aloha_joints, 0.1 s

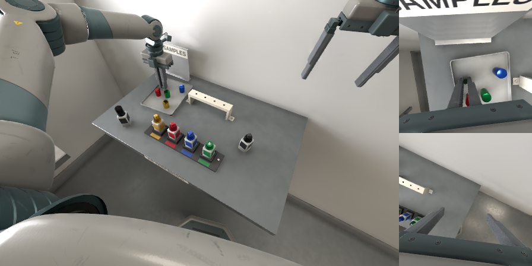R joints 120 42 -103 101 -67 93 -124, 584 -242 268, 0 0 -100, 0 -100 0, 128. L joints 100 38 -119 71 105 -71 18, 724 358 20, 0 0 -100, -19 -98 0, 12. Torso joints 671. Base. Camera 127 18 536, 56 14 -81, 25 -97 0
[1.746, 0.667, -2.081, 1.244, 1.837, -1.240, 0.309, 0.10, 2.092, 0.739, -1.803, 1.757, -1.178, 1.627, -2.156, 1.00, 0.671, 0.000, 0.000, 0.000]

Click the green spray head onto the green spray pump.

[1.750, 0.670, -2.079, 1.246, 1.840, -1.244, 0.308, 0.00, 2.092, 0.739, -1.803, 1.757, -1.178, 1.627, -2.156, 1.00, 0.671, 0.000, 0.000, 0.000]
